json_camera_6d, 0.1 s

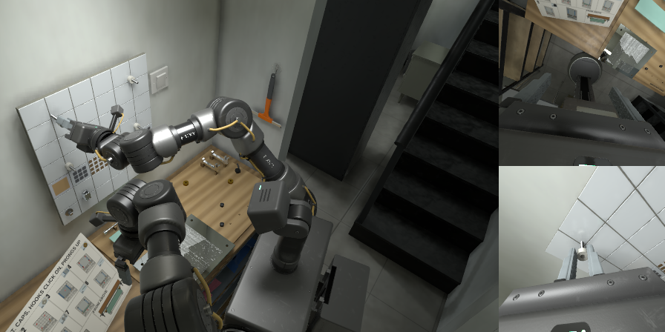R -487 -118 977, -85 -39 36, 37 5 93, 20. L -254 219 866, -12 70 70, 35 -63 69, 110. Base. Camera 1315, 12 -70 -70
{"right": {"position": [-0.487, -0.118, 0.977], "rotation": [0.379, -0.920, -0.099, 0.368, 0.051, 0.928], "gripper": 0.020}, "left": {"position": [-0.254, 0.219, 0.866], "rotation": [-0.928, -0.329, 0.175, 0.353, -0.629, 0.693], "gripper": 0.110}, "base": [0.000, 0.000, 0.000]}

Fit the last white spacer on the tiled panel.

{"right": {"position": [-0.492, -0.120, 0.979], "rotation": [0.379, -0.920, -0.099, 0.367, 0.051, 0.929], "gripper": 0.011}, "left": {"position": [-0.254, 0.218, 0.867], "rotation": [-0.928, -0.329, 0.175, 0.353, -0.629, 0.693], "gripper": 0.110}, "base": [0.000, 0.000, 0.000]}
